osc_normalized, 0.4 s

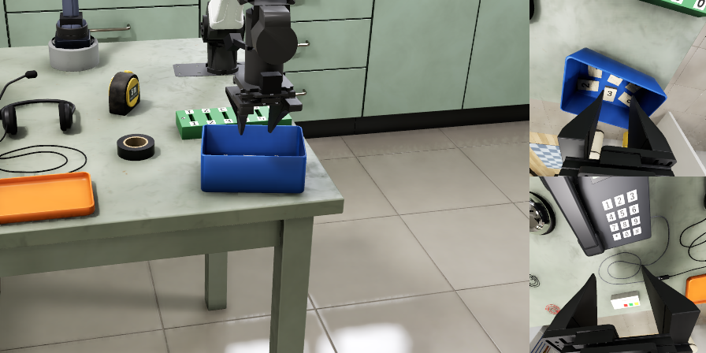R 399 -294 118, -5 -3 -100, 0 100 -3, 75. L 498 294 77, 8 0 -100, -7 100 -1, 44. Camera 1652 83 638, -86 17 -48, 18 98 4

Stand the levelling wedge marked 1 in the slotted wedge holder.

[0.000, 0.000, 0.000, 0.000, 0.000, 0.000, -1.00, -0.044, -0.005, -0.021, 0.028, 0.018, -0.341, -0.17]
